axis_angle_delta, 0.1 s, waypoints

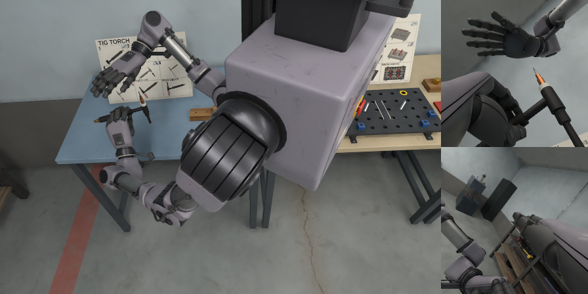R 550 33 1221, 0 47 -88, 0 88 47, 29, tips 56 104 75, 30 143 97, 5 153 102, -20 145 98, -44 122 85. L 614 21 1106, 63 -77 -8, -15 -3 -99, 14, tips 15 -31 124, 22 -60 125, 5 -60 125, -12 -59 122, -30 -55 109. Base. Camera -118 420 1803, 40 -49 -78, -83 -56 -7

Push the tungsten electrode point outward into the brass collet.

right position: 0.0 0.0 0.0; rotation: -0.64 -0.77 -0.03 0.5; thumb: 0.4 -0.3 0.1; index: 0.0 -0.1 0.2; middle: 0.0 -0.1 0.1; ring: 0.0 0.0 0.0; little: 0.0 0.0 0.0
left position: 0.0 0.0 0.0; gripper: 0.0; thumb: 0.5 -3.8 -1.9; index: -0.2 2.3 -1.0; middle: 0.0 1.2 -0.6; ring: -0.1 0.4 -0.1; little: 0.0 0.0 0.0
base: 0.0 0.0 0.0
